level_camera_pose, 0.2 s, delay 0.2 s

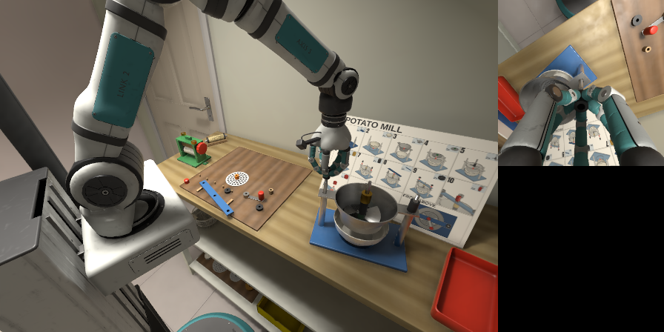R 194 400 540, 0 100 0, 48 0 88, 16, tips 0 -15 146, 15 -5 146, 10 13 146, -9 13 146, -15 -5 146. Base. Camera 1650, -5 56 83, 100 10 0
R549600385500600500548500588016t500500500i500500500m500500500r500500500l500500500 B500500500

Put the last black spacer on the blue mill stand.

R549606385500600500548500588001t500509495i483503491m488488491r510486490l517508489
